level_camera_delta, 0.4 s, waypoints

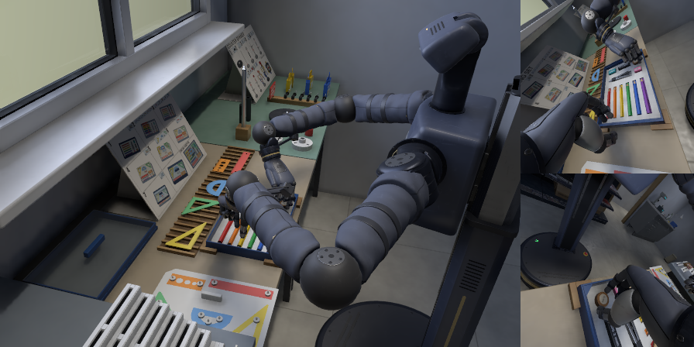R 99 791 1137, 1 100 -4, 51 -4 -86, 16, tips 15 25 124, 15 69 126, 7 44 67, -10 42 60, -21 41 55. L -24 702 888, -1 100 2, 17 2 -98, 24, tips 15 -27 124, 24 -66 125, 6 -66 125, -10 -40 66, -22 -39 59. Base. Camera 816, 2 52 85, 100 -3 0

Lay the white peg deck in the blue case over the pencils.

R506470523500500500507t500494500i500504499m499500506r500500503l500498503 L483511480503438501501t500500500i500500500m500500500r500500499l500500500 B500500500
